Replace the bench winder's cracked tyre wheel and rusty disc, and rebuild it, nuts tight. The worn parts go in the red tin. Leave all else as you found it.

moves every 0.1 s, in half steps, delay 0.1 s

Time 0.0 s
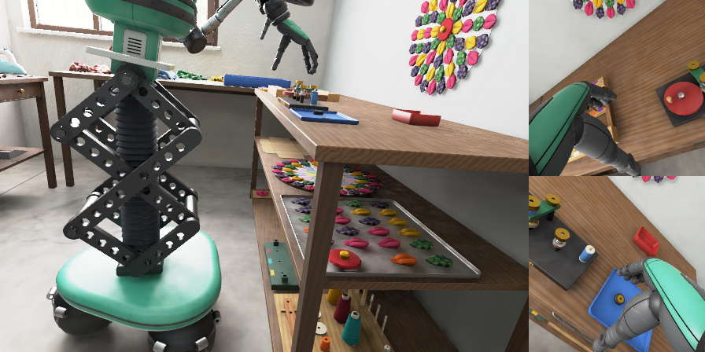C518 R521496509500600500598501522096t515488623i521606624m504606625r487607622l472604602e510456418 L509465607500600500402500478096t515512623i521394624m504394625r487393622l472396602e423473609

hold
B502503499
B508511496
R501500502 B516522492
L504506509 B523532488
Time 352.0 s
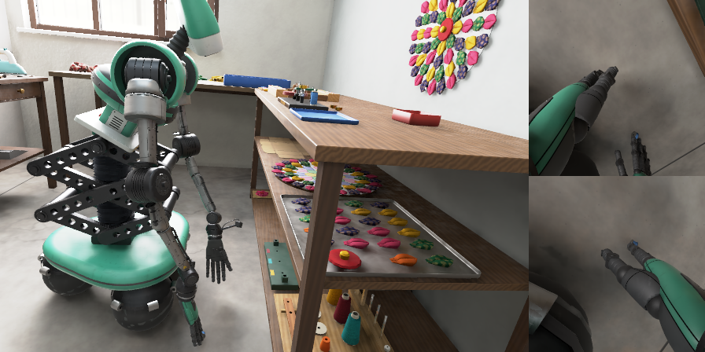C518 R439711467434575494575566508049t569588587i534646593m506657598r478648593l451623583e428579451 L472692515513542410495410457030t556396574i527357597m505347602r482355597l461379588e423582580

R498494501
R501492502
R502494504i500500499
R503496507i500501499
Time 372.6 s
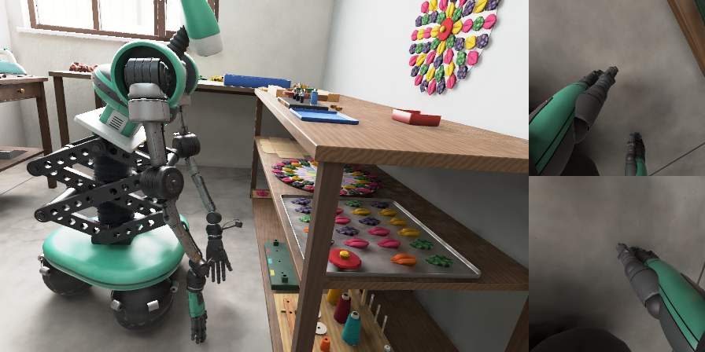C518 R444713479433574511567566465030t555604575i527643597m504654600r482644597l460623585e432582466 L472692515513542410495410457030t556396574i527357597m505347602r482355597l461379588e423582580

Ri497502497m504498503
Rm504497504
hold
Ri496501499
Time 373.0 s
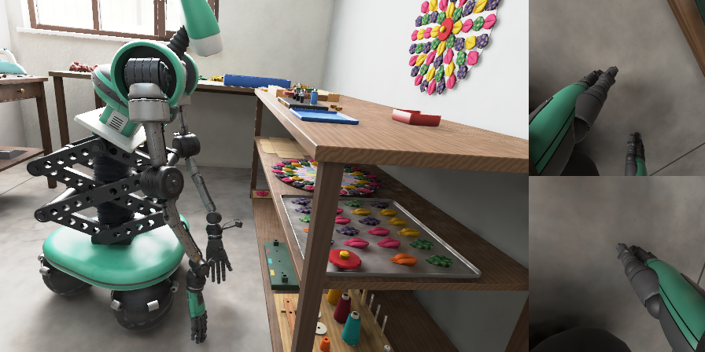C518 R444713479433574511567566465030t555604575i528644596m504653601r482644597l460623585e432582466 L472692515513542410495410457030t556396574i527357597m505347602r482355597l461379588e423582580

hold
hold
Rm505499502
hold
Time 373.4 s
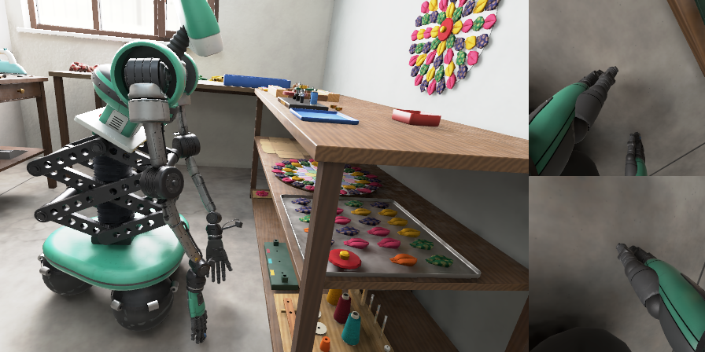C518 R444713479433574511567566465030t555604575i528644596m504652603r482644597l460623585e432582466 L472692515513542410495410457030t556396574i527357597m505347602r482355597l461379588e423582580

R500498500m505499501
R500494500i495501498m505498502
R500490500
R500488500i495500499m505500500
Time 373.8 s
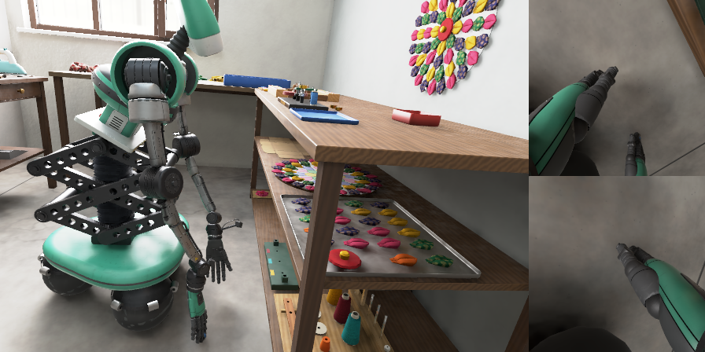C518 R444713479433574511567566464029t555604575i528644596m504652603r482644597l460623585e432582465 L472692515513542410495410457030t556396574i527357597m505347602r482355597l461379588e423582580

R500486500i495500500
R502482499
R502476499i494500501m506500499e493492464
R500474500i494500500e492490462
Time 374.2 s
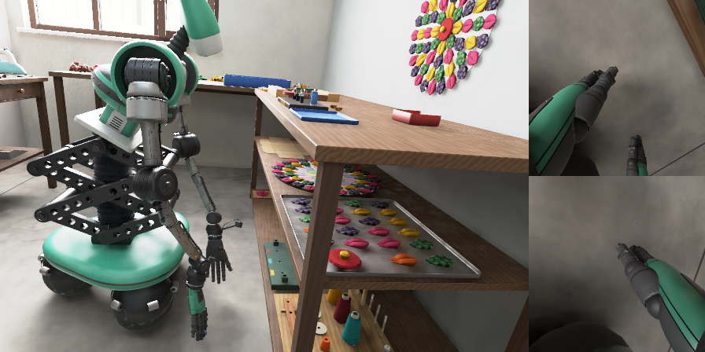C518 R444710479433574511567566465029t555604575i528644596m504653603r482644597l460623585e429582459 L472692515513542410495410457030t556396574i527357597m505347602r482355597l461379588e423582580

R500480500m506500499
hold
R500498500m506499502
hold
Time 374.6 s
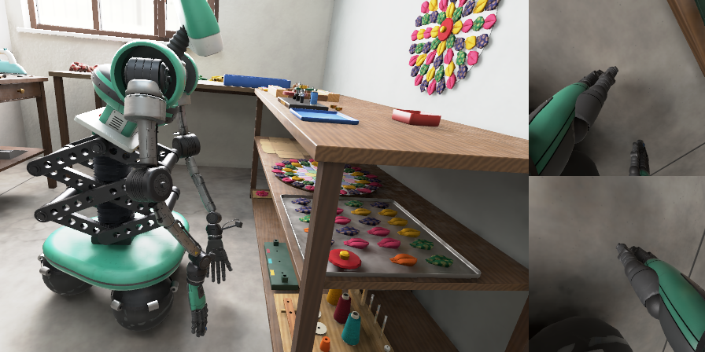C518 R444706479433574511567566464029t555604575i527643597m504654601r482644597l460623585e428580453 L472692515513542410495410457030t556396574i527357597m505347602r482355597l461379588e423582580

Rm506499502
R501490502500498500500m506499501 L499492503499502498500
R504478500502496499500m506500499 L497480508500506496500
R506462498503492497500i494501498m506500500 L492466512499510492500
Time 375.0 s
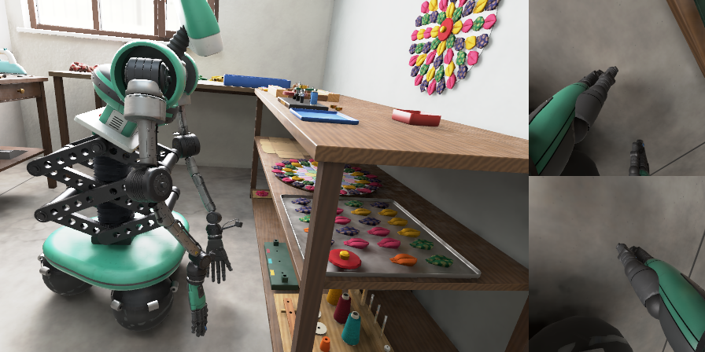C518 R444705480433574511567566465030t555604575i527643597m504654601r482644597l460623585e427580453 L472691515513542410494410457030t556396574i527357597m505347602r482355597l461379588e423583581

R509448496503488497500m506499501 L489452516497514488500
R512436497505486496500m506498503 L489440520495518485500
R512428497506486498500i494501500m506497503 L487432521493520483500
R512424497506484498500i494500500 L485428522493520483500
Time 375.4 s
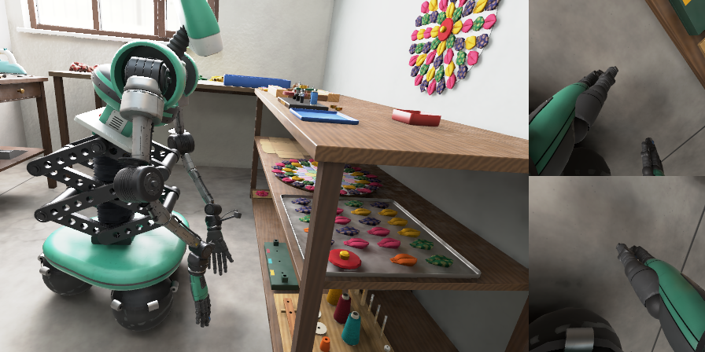C518 R446694479435575507571564472030t555604575i527643597m504655600r482644597l460623585e424575441 L470681519507540409482410459030t556396574i527357597m505347602r482355597l461379588e414583593

R513424499507484495500i494501499m507497503e503460442 L486426523495520483500e476482576
R512424497507484495500m507498501 L486426523495522483500e484478574
R512424497506484498500i494503497 L485428522495522483500e486476569
R512424497506484498500 L485428522493522483500
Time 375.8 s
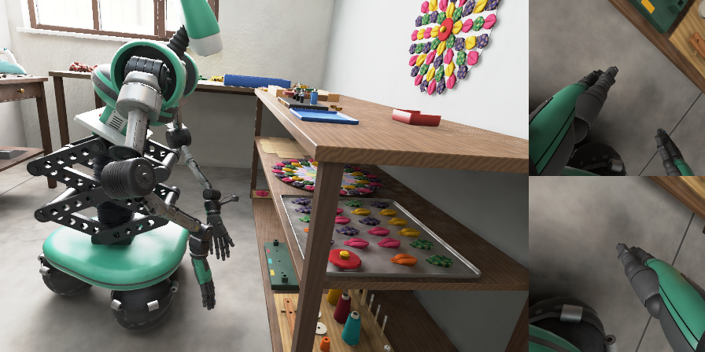C518 R449678478437578503576562483029t555604575i527643598m504653602r482644597l460623585e424567429 L467665524498537407465413466030t556396574i527357597m505347602r482355597l461379588e408580609

R512422497505482496500i494502497m507498502 L486426523493522483500
R512422497505482496500m506499501 L488426523495522483500
R513424499507484497500m506499501 L486428523495522483500
R512428497506486498500 L488432523495522485500
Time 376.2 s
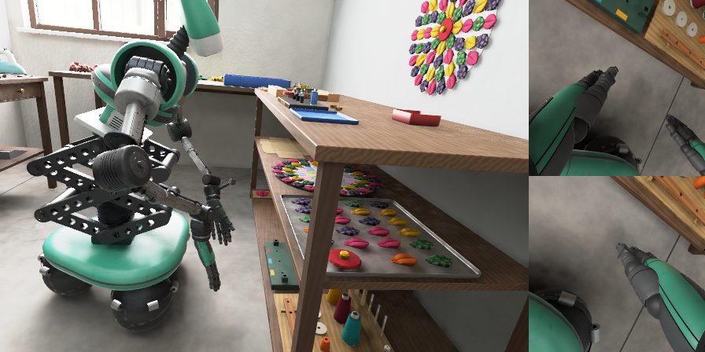C518 R451661477440580498580560495029t555604575i527643597m505652603r482644597l460623585e425557419 L464649529488535407449417476030t556396574i527357597m505347602r482355597l461379588e405574623

R512434497506486498500 L491436519495520485500
R510446498504488498500 L492448517494516487500
R506460499504492498500 L492462512496512491500
R504476498502494499500i494503495 L496476506
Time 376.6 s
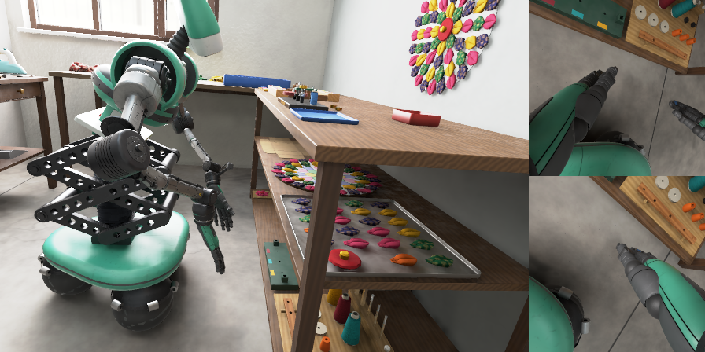C518 R454647476442581495581558506029t555604575i527643598m504652603r482644597l460623585e427548413 L461636533478534409438423486030t556396574i527357597m505347602r482355597l461379588e406566634

R502490499i494503495m506500500 L499490503
Ri494503495
Ri494503494
Ri494503494m506499502
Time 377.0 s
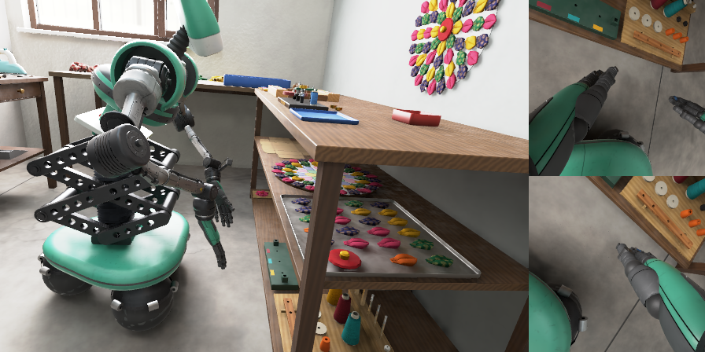C518 R454644476443582494581558508029t555604575i527643598m504653602r482644597l460623585e427546412 L460633534476534409436424488030t556396574i527357597m505347602r482355597l461379588e406564636

R500496500i494504493 L500496500
R502486499i494504492m507499501e496488500 L503486501499500498500e497488497
R504474500501500497500i494505491e486478504 L504474500e490476491
R503464501i494505490e481472506 L502464499e487466486
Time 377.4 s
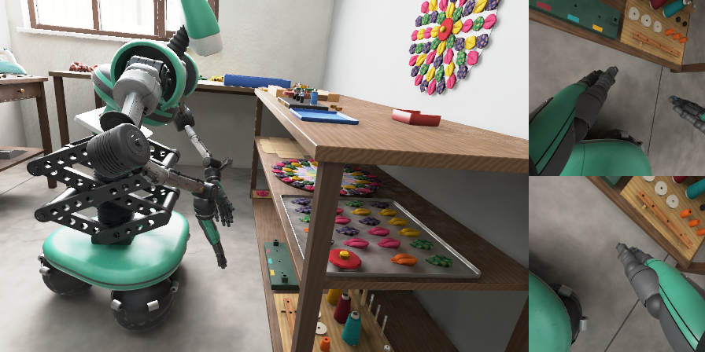C518 R454643476442582494581558508030t555604575i527644597m504654602r482644597l460623585e427545412 L461632534477534409436424489030t556396574i527357597m505347602r482355597l461379588e406563636

R500460500499500498500i494505490e480466509 L500458500e485460485
R500452500i494505490e479460507 L503450501502500499500e483454486
R502446499i494499498e479456507 L500446500e484452487
R500450500i494498501e481458506 L500450500e486452488
